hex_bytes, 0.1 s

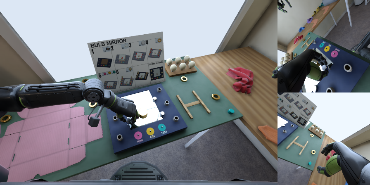R 480 274 264, -1 100 -1, -20 1 98, 45, tips 15 17 124, 24 77 125, 7 77 125, -10 40 66, -22 39 60. L -50 505 233, -1 100 0, -100 -1 3, 15, tips 14 -31 124, 23 -60 125, 6 -62 125, -10 -43 56, -22 -42 51. Base. Head 0 52. Camera 578, 0 79 62, 100 0 0

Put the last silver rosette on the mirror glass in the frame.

80080080080080080087C8008008008008008008008008008008008008008008007FA801806800800800FE9800800800800800800800800800800800800800800800800800800800800
